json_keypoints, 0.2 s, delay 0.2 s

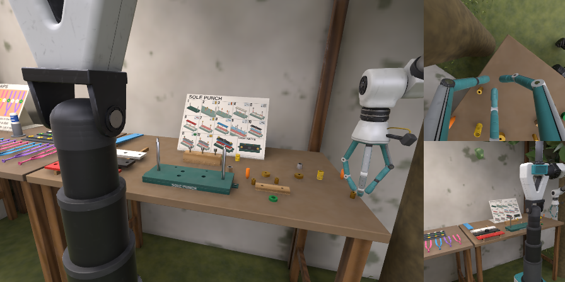R 319 -615 60, 2 -8 -100, -13 99 -8, 23, tips 0 -18 200, 16 9 200, -15 9 200. Base. Camera -311 -327 351, 93 23 -29, 25 -97 4
{"arm": {"points": [316.4, -605.7, 179.4, 321.4, -636.0, 61.4, 315.8, -593.4, 58.1], "thumb": [0.0, -17.9, 199.5], "index": [15.6, 9.2, 199.5], "middle": [-15.3, 9.0, 199.8]}, "base": [0.0, 0.0, 0.000]}

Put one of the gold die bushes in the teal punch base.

{"arm": {"points": [378.6, -609.7, 169.8, 380.1, -644.3, 52.9, 374.3, -601.3, 48.3], "thumb": [0.0, -18.1, 199.6], "index": [15.9, 9.3, 199.6], "middle": [-15.6, 9.2, 199.9]}, "base": [-0.1, 0.0, 0.000]}
